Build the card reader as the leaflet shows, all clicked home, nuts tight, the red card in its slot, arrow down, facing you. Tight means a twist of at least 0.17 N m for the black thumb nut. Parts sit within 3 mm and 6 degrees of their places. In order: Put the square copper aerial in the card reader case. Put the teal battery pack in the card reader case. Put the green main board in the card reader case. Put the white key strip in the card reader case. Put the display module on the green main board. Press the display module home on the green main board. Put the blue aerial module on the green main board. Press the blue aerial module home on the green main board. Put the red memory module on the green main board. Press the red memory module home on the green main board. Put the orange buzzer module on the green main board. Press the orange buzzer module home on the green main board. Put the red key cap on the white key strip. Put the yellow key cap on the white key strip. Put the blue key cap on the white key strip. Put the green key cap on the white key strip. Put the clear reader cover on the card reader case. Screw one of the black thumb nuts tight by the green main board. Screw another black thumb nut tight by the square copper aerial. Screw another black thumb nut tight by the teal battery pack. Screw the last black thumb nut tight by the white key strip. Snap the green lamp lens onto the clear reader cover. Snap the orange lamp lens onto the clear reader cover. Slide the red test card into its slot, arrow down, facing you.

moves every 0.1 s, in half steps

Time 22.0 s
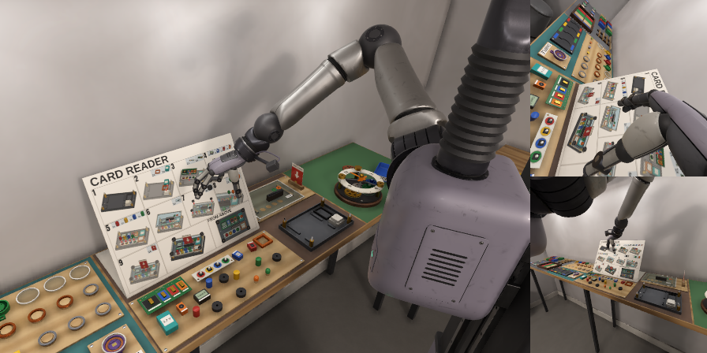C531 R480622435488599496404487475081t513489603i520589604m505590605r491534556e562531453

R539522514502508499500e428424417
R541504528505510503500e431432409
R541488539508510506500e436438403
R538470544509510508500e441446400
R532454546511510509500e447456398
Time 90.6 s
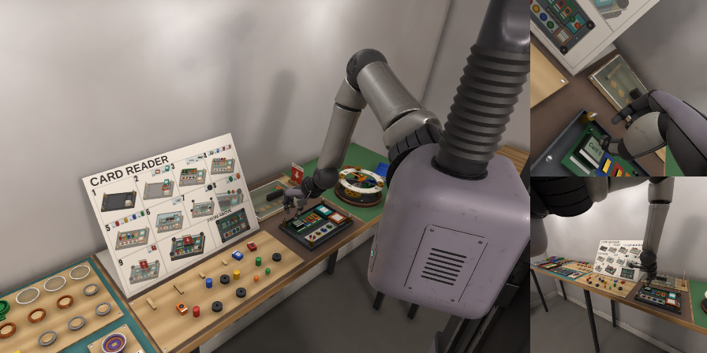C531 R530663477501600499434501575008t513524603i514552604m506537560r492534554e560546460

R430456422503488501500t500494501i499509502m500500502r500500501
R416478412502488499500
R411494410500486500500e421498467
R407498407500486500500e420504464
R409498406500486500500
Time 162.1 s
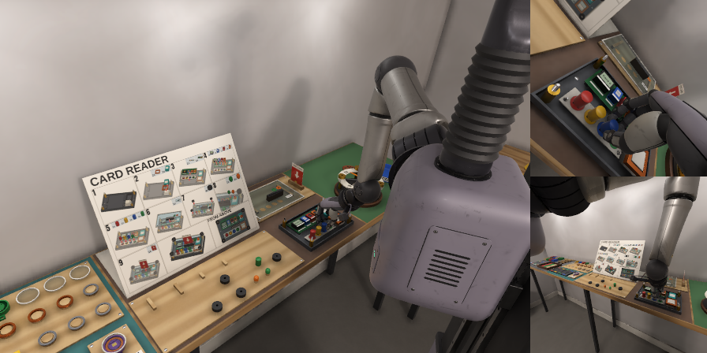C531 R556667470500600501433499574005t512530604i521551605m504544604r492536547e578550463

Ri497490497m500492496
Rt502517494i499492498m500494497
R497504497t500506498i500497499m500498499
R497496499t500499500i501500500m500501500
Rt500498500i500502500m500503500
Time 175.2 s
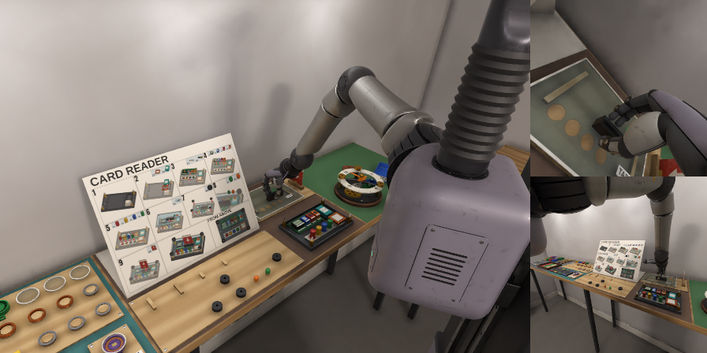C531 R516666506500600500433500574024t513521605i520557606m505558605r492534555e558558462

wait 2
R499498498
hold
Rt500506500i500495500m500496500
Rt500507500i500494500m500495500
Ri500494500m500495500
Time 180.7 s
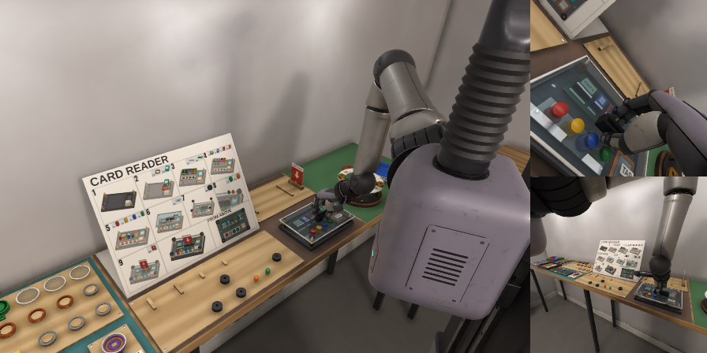C531 R554663476499600503435497576015t513526605i521553606m505553605r492536547e577547462

Rt500490500i500509500m500509500r500499504
Rt500492500i499508500m500507500
Rr500499504
Rt500498499r500499505
hold
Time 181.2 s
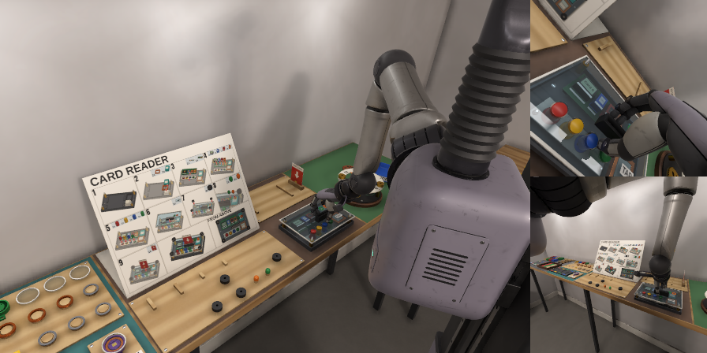C531 R554663476499600503435497576031t512518605i520561606m505561605r492534553e577547462

Rr500499504
R499496498
R496480493
R489464487
R472458467e480460486
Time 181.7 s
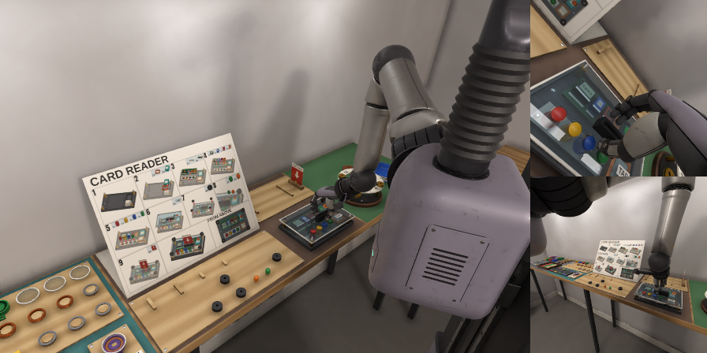C531 R553661475499600503435497576031t512517604i520562606m505561605r492534556e575544461

R452462446
R433474427497500499500
R423488416497498499500
R419496411
R419498409497498499500
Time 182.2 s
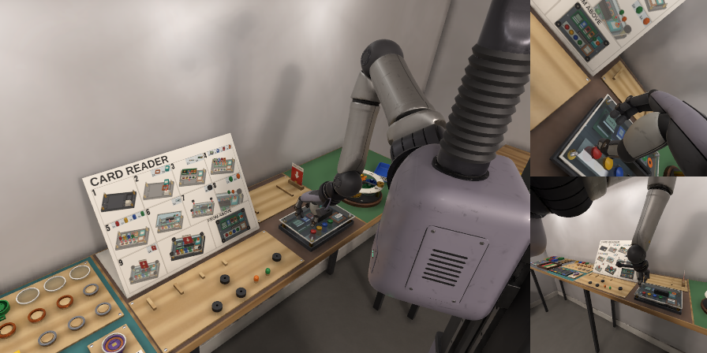C531 R538656459499600503434498575031t512517604i520562606m505561605r492534556e568541460

R419498409497498499500e458532506
R419500409
R424508414498498501500
R430516422498498501500
R447530442
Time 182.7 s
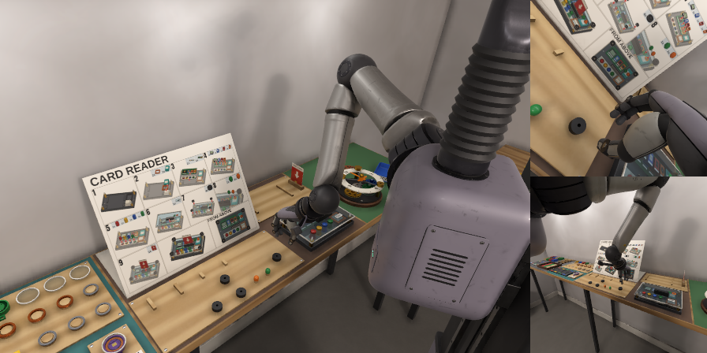C531 R522658441500600501433499574031t512517604i520562606m505561605r492534556e556550460

R466540461498498501500
R485532480
hold
R499504496498500501500
hold
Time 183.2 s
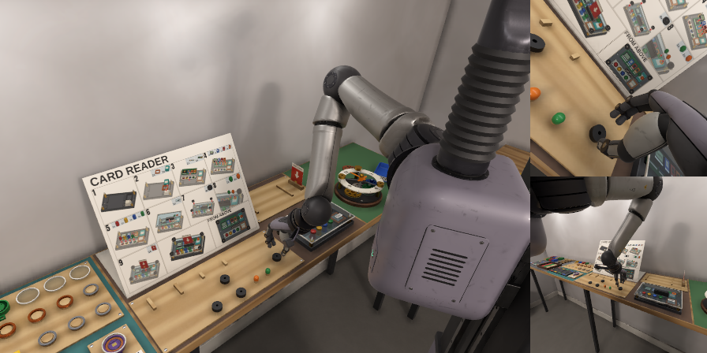C531 R519663437500600500433500574031t512517604i520562606m505561605r492534556e548557459

hold
R499510498
R502520499
R502528499
R502530499
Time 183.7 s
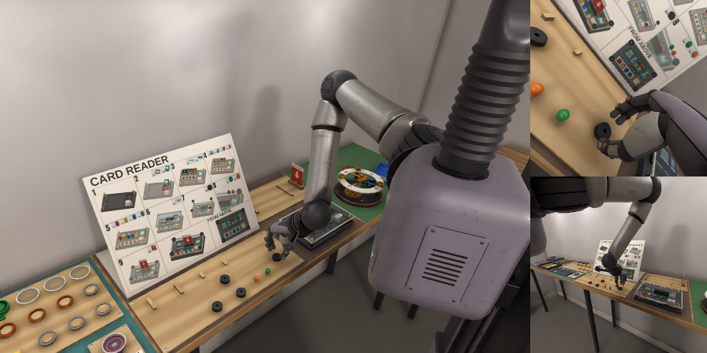C531 R519666437500600500433500574031t512517604i520562606m505561605r492534556e547559459

R499528498
R499522498
hold
hold
R499500498
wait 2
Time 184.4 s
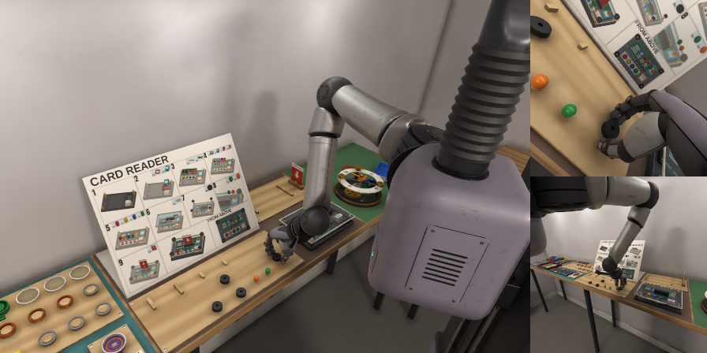C531 R519670437500600500433500574031t512517604i520562606m505561605r492534556e545563458

Rt500504500i500495500m500496500
Ri500494500m500495500
Rt500504500i500494500m500495500
Rt500503500i500494500m500495500
Rt500503500i500494500m500495500
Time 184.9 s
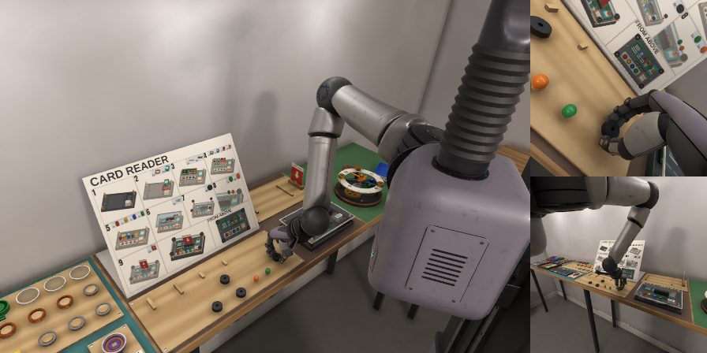C531 R519670437500600500433500574021t513521604i520554606m505555605r492534556e545563458

Rt500501501i500494500m500495500
Rt500499500i500500499m500494499
Rt501506499i499497499m500498499r500500499
Rt501512497i499495498m500498498r500500498
Rt501515496i499493498m500497498r500500497
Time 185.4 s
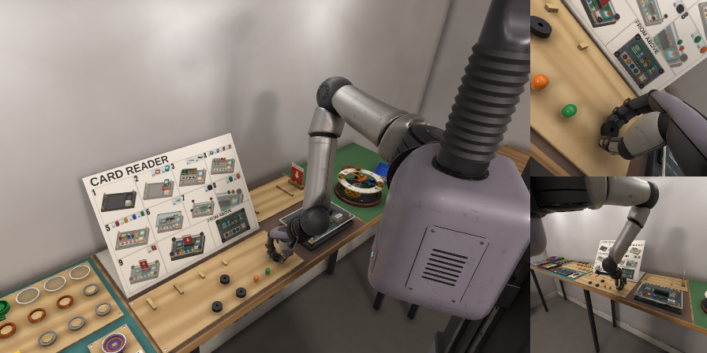C531 R519670437500600500433500574019t513521605i520552606m505552605r492534555e545563458

R499496498t501511497i499494498m500497498
R499482498i499493498m500495498r500500498
R500464500t501511498i499492498r500500498
R501442508r500500498e539450510
R506428523t502512497r500500498e556432511
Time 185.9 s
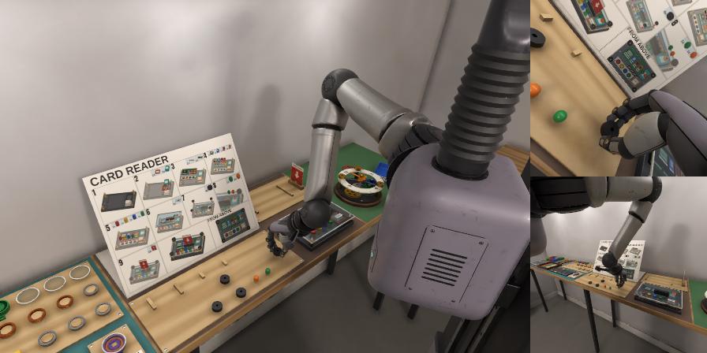C531 R519663438500600500433500574018t512522605i520552606m506552605r492534551e548558459

R512436555m499496499r500500498
R519452587t502513497r500500498
R522474611t502513496i498492497m499495498r500501498
R524488621t502515496i498491497m500494498
R522500615r500501499
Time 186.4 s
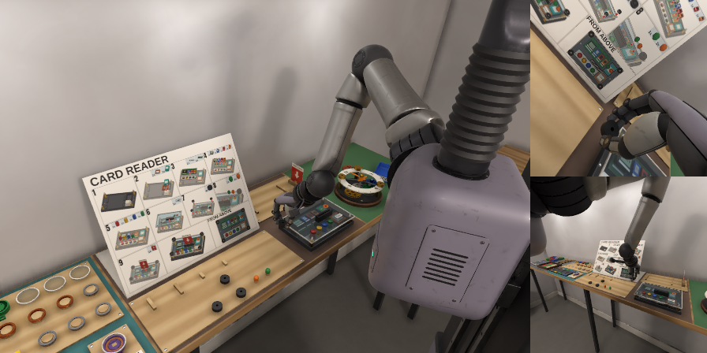C531 R523656459500600500433500574017t512522604i520552606m505552605r492535548e563545460

R519508601r500501499
R514516573
R510522549
R506520523
hold
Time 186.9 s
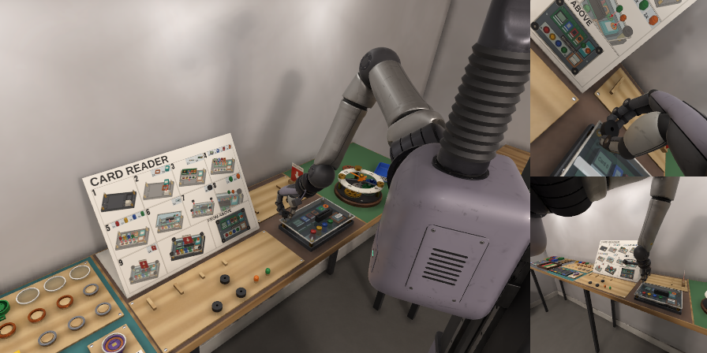C531 R526660472500600500433500574017t512522604i520552606m505552605r492535548e568546461

R500502500
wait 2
R498500501
R496502501
R496504501
R497506499
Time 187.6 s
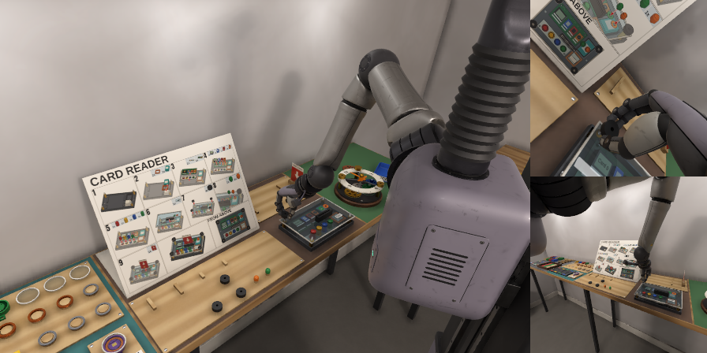C531 R525660473500600500433500574017t512522604i520552606m505552605r492535548e568547462

R499508498
R501510497
R501510497
R499508498
hold
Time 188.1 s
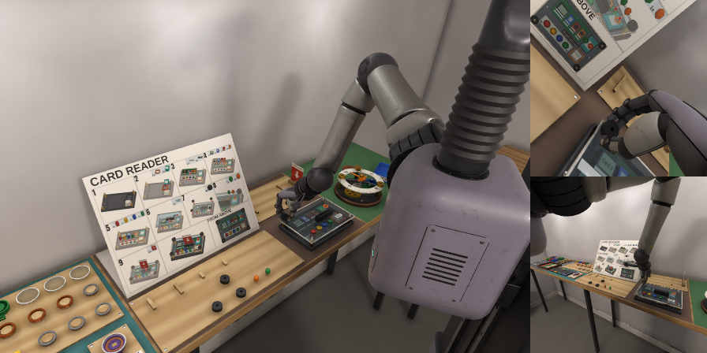C531 R525663473500600500433500574017t512522604i520552606m505552605r492535548e568549462

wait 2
Rt501508498i499495498m500498499
R496500499t501500500i500500501m500499500
R483500499t500498500i500502500m500502500e501508502
R468498500t500498500i500503500m500503500e487508500
R460498505501500502500t501498500i500504500m500505500e478506499
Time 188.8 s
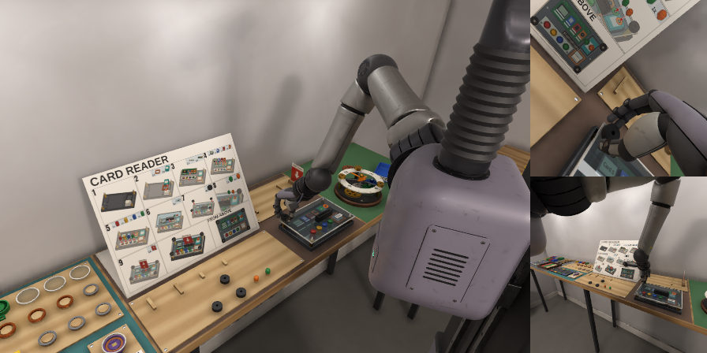C531 R523663473500600500433500574024t511517605i520553606m505553605r492535548e568550463

R459498516t502499500i500507500m500506500r500499502e476504498
R469498527t502502500m500505500r500499504
R484500535t501505499i500503499r500499505
R504498537t499507499r500499505
R520500533t497507499r500499504
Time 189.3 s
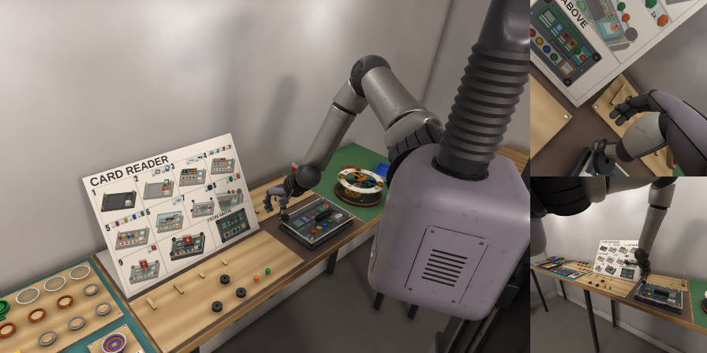C531 R518663478499600500433500574032t518515605i520559605m505560605r492534553e565551462

R534500520t494505499r500500503
R539500504t493501499
R537500485t494498500
R528500471t495495501
R513500462t498494501
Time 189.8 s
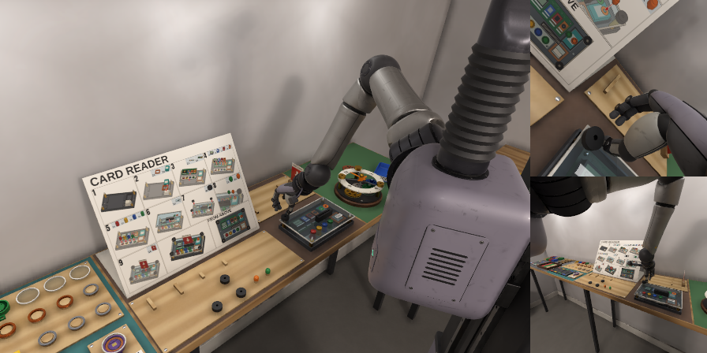C531 R524663479499600500433499574024t510523603i520560605m505560605r492534555e570550463

R497500461t500493501
R480500467t503493501
R467498477t505495501
R462498494t507498501
R463498510t507502501
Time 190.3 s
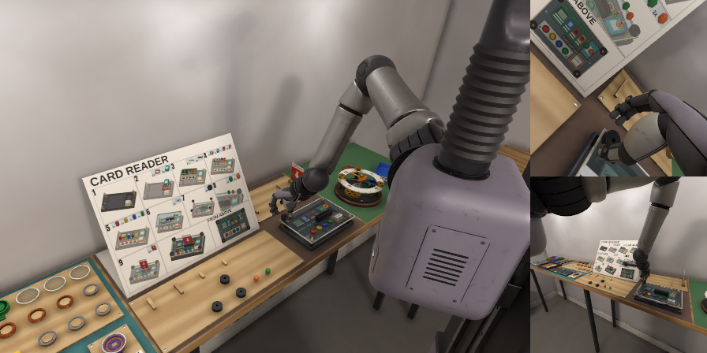C531 R521663473499600500433500574035t510512604i520560605m505560605r492534555e566551462

R475498525t505504500
R486498534t503507500
R505500534t500506500
R518500530t497506500
R534500518t495505499
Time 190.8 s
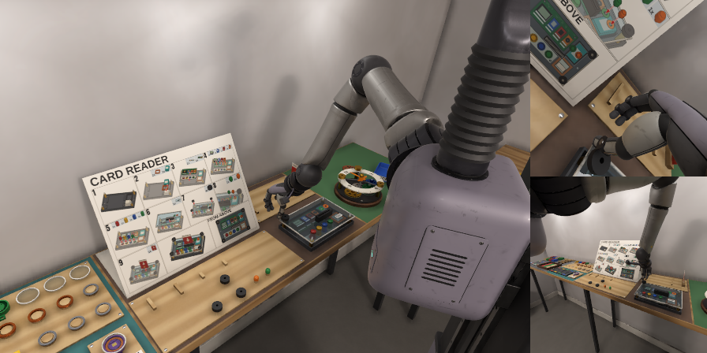C531 R518663479499600500433500574029t519518605i520560605m505560605r492534555e565551462

R539500504t493501499e542500505
R537502485t492498500
R530502471t493494501
R514502461t496491501
R499500458t499490501
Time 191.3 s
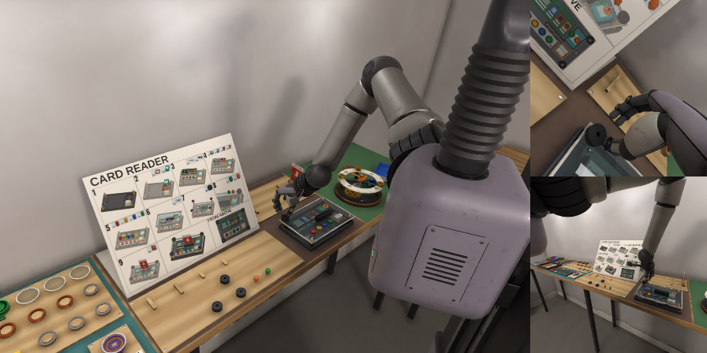C531 R525663478499600500433499574025t508522604i520560605m505560605r492534555e571551463

R482500464t502491501
R468498475t505494501
R463498491t507497501
R463498508t507501501
R474500523t505504500
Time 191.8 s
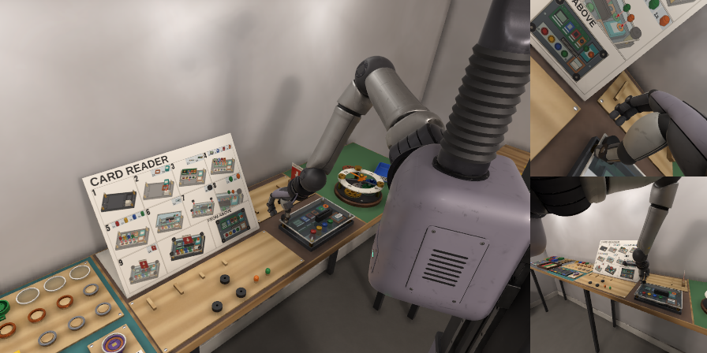C531 R519663474499600500433499574037t513510605i520560605m505560605r492534555e566551463

R488500534t502506500
R505498534t500507499
R520500529t497506499
R534500518t494504499
R541502503t493501500
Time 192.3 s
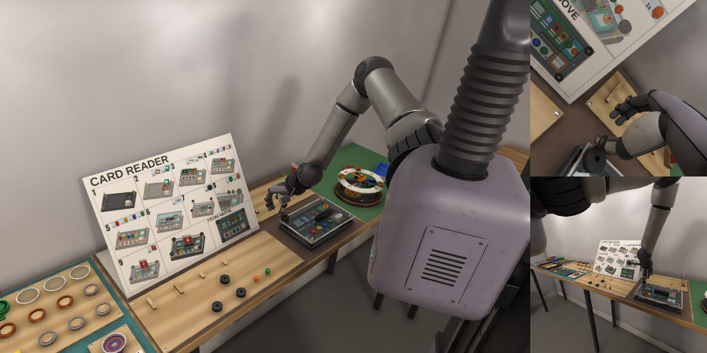C531 R519663480499600500433499574026t518521604i520560605m505560605r492534555e567551463

R539502485t492498500
R530502469t494495501
R514500459t496492501
R499500458t499491502e503504501
R482500464t502491501
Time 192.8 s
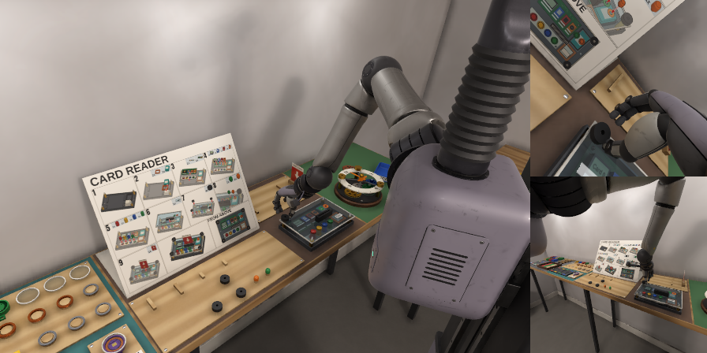C531 R525663477499600500433499574026t507521603i520560605m505560605r492534555e571551463

R468500475t505494501
R463498491t507497501
R463498508t508501501
R472498524t507505500
R486500534t505508500
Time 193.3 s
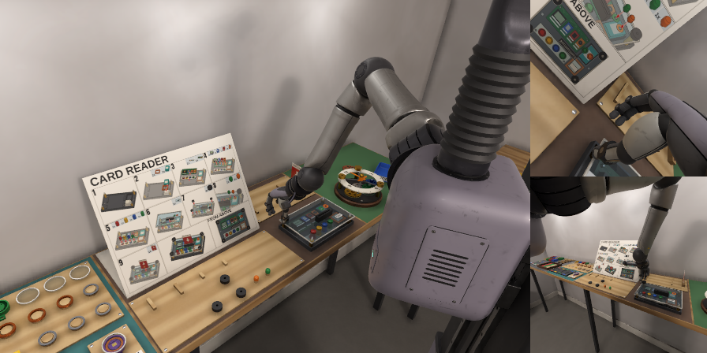C531 R518663475500600500433500574038t514509605i520560605m505560605r492534555e566552463

R505500534t501509499
R522500528t498508499
R534500518t495507499
R541500503t493503500
R537500485t493499500
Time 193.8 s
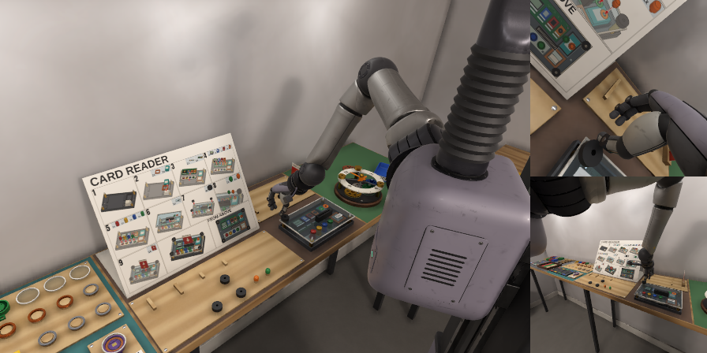C531 R521663481499600500433499574023t517524603i520560605m505560605r492534555e570552463

R530502469t494495501
R519502456t496492501
R508502449t498490501
R502502457t501490501
Rt504493501
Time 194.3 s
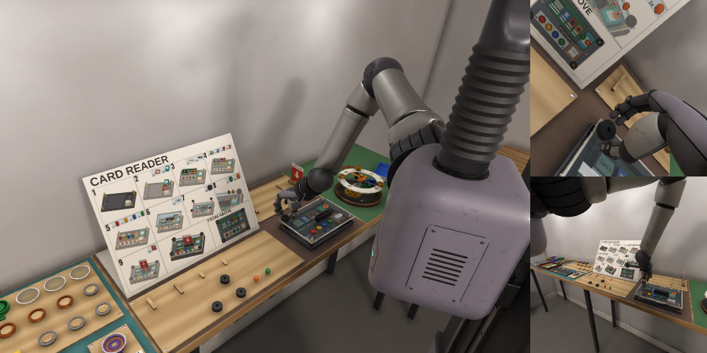C531 R525663474499600500433499574030t509517604i520560605m505560605r492534555e572552463

Rt503499501
Rt503503500
Rt502505500
R496498495
R482496479e492502501
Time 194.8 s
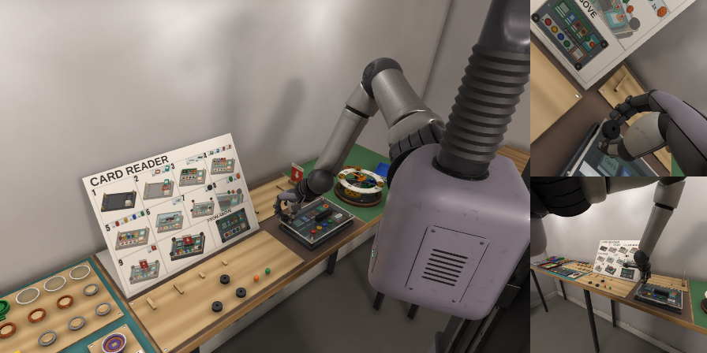C531 R525664472499600500433500574029t513518605i520560605m505560605r492534555e571552463

R471494465e478502499
R491494467e494500500
R519494481e517496501
R544496506
R552498529
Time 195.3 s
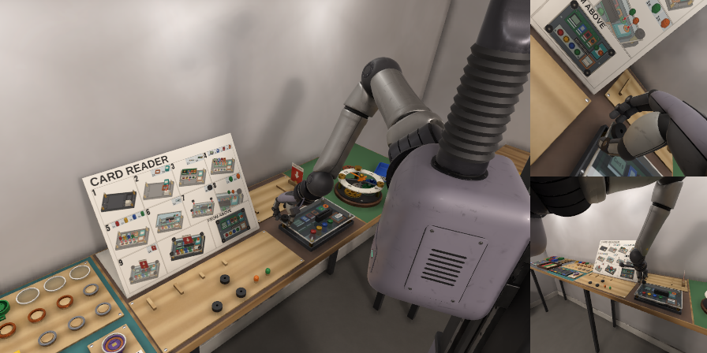C531 R525662468499600500433499574030t513519604i520560605m506564606r492534555e572552463

R543496545499500498500m499495499
R524494547i499498500m499492498
R495496535i498493500
R467502515m500499500
R450506489i500499500m500501500
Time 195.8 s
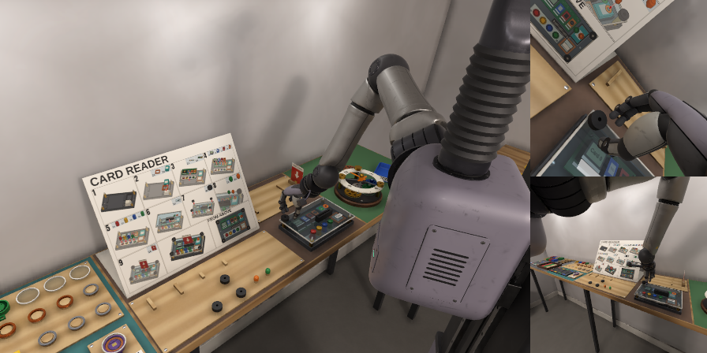C531 R528662476500600500433500574027t513519605i520559606m505558605r492534555e573550463

R447504467
R461500452i500501500m500501500
R478498448t506504500e490508501
R506498462t505506500e511506502
R533498480t501502500
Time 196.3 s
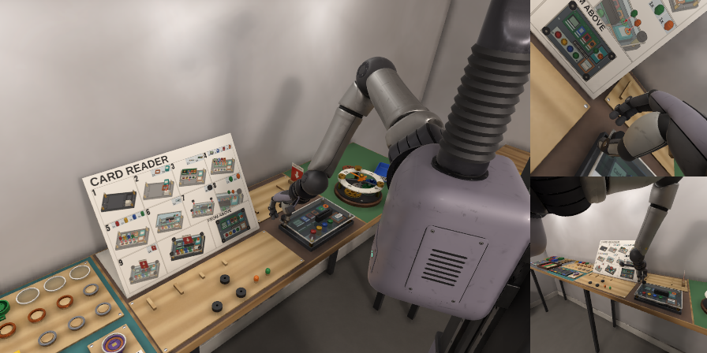C531 R522663468500600500433500574028t513519605i520559606m505560605r492534555e568552463

R551498506
R554498528t499499500
R543496545m499495499
R524494547m499492499
R495496535i499494499
